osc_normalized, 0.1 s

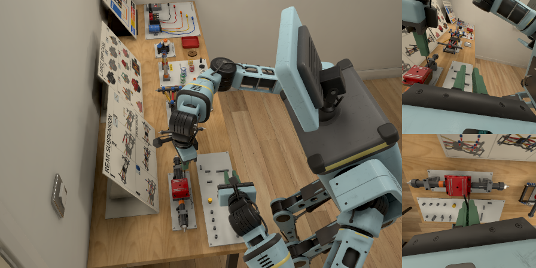R 563 -28 155, 0 -1 -100, 27 -96 1, 2. L 419 57 188, 1 -96 -28, -100 -1 -1, 16. Base. Camera 603 755 1147, -8 -68 -73, -99 12 0

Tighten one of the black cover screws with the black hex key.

[0.001, 0.000, -0.014, 0.000, 0.001, 0.009, 1.00, 0.000, 0.000, 0.000, 0.000, 0.000, 0.000, 0.71, 0.000, 0.000, 0.000]
